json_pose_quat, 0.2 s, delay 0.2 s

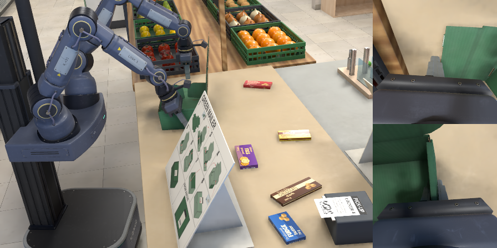R 558 -118 23, 42 5 -91, 6 -100 -3, 12. L 519 313 37, 0 0 -100, 6 -100 0, 0. Base. Camera 797 -1678 859, -13 87 -47, 99 11 -9
{"right": {"position": [0.558, -0.118, 0.023], "rotation": [0.019, -0.976, -0.027, -0.214], "gripper": 0.012}, "left": {"position": [0.519, 0.313, 0.037], "rotation": [0.000, -1.000, -0.028, 0.001], "gripper": 0.000}, "base": [0.000, 0.000, 0.000]}

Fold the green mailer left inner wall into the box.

{"right": {"position": [0.560, -0.116, 0.012], "rotation": [0.019, -0.974, -0.027, -0.223]}, "left": {"position": [0.520, 0.304, 0.008], "rotation": [0.002, -1.000, -0.026, -0.001], "gripper": 0.004}}
